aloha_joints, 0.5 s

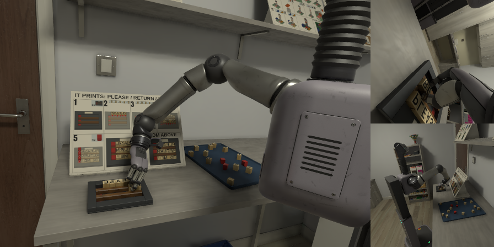R joints 112 14 24 79 11 -56 -155, 484 -26 28, 21 28 -94, -79 61 1, 8, tips 13 25 104, 13 52 105, 5 38 52, -8 36 47. Torso joints 821. Base. Camera 74 439 379, 46 -86 -23, -86 -49 10
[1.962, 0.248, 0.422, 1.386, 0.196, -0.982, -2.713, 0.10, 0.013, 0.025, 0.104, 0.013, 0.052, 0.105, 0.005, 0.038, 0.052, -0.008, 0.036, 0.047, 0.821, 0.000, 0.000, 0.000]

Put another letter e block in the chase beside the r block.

[1.959, 0.246, 0.423, 1.383, 0.196, -0.982, -2.712, 0.15, 0.013, 0.021, 0.104, 0.013, 0.056, 0.105, 0.005, 0.038, 0.052, -0.008, 0.036, 0.047, 0.821, 0.000, 0.000, 0.000]
